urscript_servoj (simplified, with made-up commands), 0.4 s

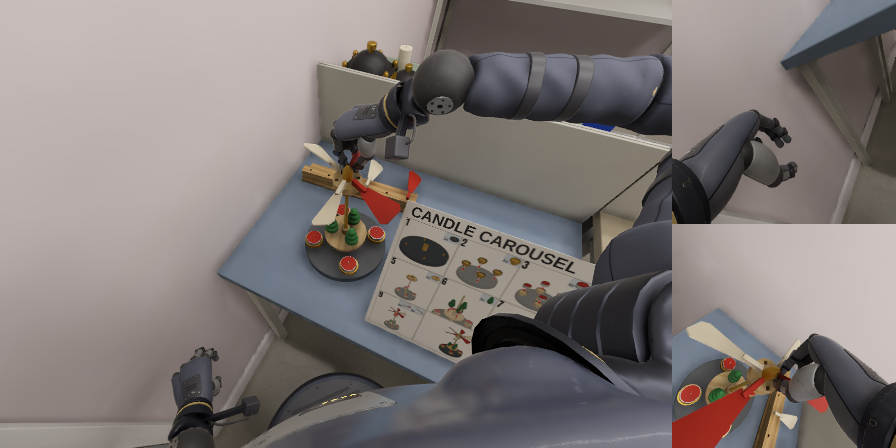R joints 102 68 -102 126 75 -48 18, 480 -197 1038, 12 -3 -99, 71 70 7, 0, tips 15 37 124, 16 55 125, 7 45 63, -10 43 56, -22 42 51. L joints -36 22 -21 114 -44 -36 64, 309 200 687, 26 2 -97, -96 -8 -26, 30, tips 15 -24 124, 23 -69 125, 7 -69 125, -10 -40 66, -21 -39 60. Torso joints 719. Base. Head -21 55. Camera 116 -26 1419, 53 -21 -82, -36 -93 0
right: servoj([1.7763, 1.1947, -1.7837, 2.2011, 1.3122, -0.8430, 0.3192])
right: rq_move(255)
right: set_thumb([0.015, 0.037, 0.124])
right: set_index([0.016, 0.055, 0.125])
right: set_middle([0.007, 0.045, 0.063])
right: set_ring([-0.010, 0.043, 0.056])
right: set_little([-0.022, 0.042, 0.051])
left: servoj([-0.6310, 0.3836, -0.3729, 1.9924, -0.7646, -0.6301, 1.1220])
left: rq_move(175)
left: set_thumb([0.015, -0.024, 0.124])
left: set_index([0.023, -0.069, 0.125])
left: set_middle([0.007, -0.069, 0.125])
left: set_ring([-0.010, -0.040, 0.066])
left: set_little([-0.021, -0.039, 0.060])
set_torso([0.719])
set_base([0.000, 0.000, 0.0000])
set_head([-0.3717, 0.9662])

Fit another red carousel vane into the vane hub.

right: servoj([1.8027, 1.1951, -1.7591, 2.1981, 1.3614, -0.8769, 0.3012])
right: set_thumb([0.018, 0.045, 0.122])
right: set_index([0.017, 0.047, 0.122])
right: set_middle([0.006, 0.045, 0.063])
right: set_ring([-0.011, 0.042, 0.056])
right: set_little([-0.021, 0.042, 0.051])
set_head([-0.3691, 0.9662])
